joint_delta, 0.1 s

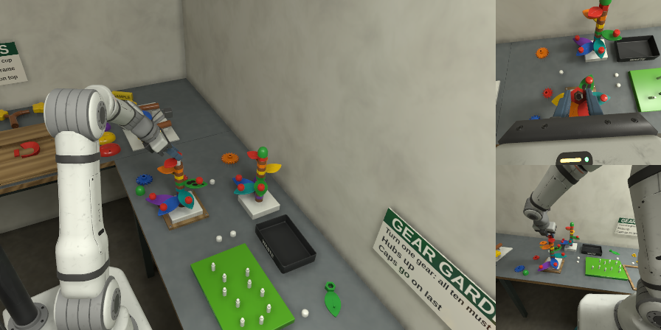R joints -57 22 105 -48 46 -84, 461 408 268, 59 -7 -81, -12 -99 0, 28. Torso joints 516. Base. Camera 65 -543 1037, 46 63 -62, 83 -56 4

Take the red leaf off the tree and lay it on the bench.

R489499446536551464473 B500500500
